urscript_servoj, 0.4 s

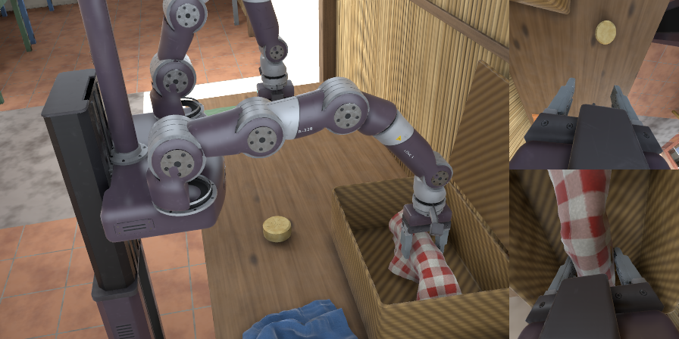R joints -1 82 -12 69 0 41 -88, 585 -184 150, 0 0 -100, 100 -3 0, 71. L joints 6 19 9 137 -1 16 -97, 321 218 311, -1 0 -100, -100 3 1, 69. Torso joints 889. Base. Camera 120 -1064 1011, 8 83 -54, 99 -15 -8
servoj([-0.0090, 1.4316, -0.2080, 1.2021, 0.0031, 0.7130, -1.5305]) # right
rq_move(63) # right
servoj([0.1097, 0.3338, 0.1490, 2.3913, -0.0201, 0.2741, -1.6883]) # left
rq_move(69) # left
set_torso([0.889])
set_base([0.000, 0.000, 0.0000])

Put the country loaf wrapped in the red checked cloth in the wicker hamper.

servoj([-0.0081, 1.5445, -0.2078, 1.0680, 0.0029, 0.7304, -1.5312]) # right
rq_move(69) # right
set_base([0.000, 0.000, -0.0002])
